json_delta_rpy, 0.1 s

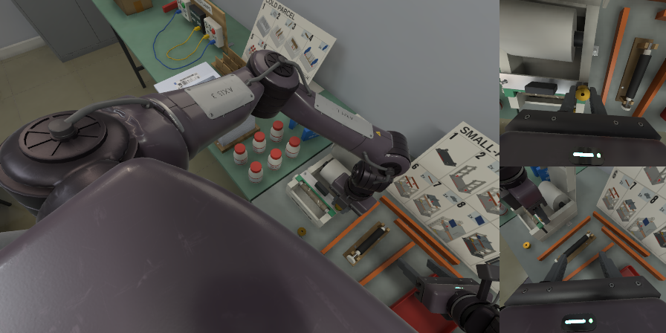R 417 -220 175, 49 42 -76, 64 -77 -1, 61. L 467 -8 94, 0 0 -100, -17 -98 0, 25. Base. Camera 106 41 767, 36 33 -87, 67 -75 0

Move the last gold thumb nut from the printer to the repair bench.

{"left": {"position": {"x": 0.1, "y": -0.1, "z": 0.3}, "rotation": {"roll": 0.0, "pitch": 0.0, "yaw": 12.6}, "grip": 0.00}}
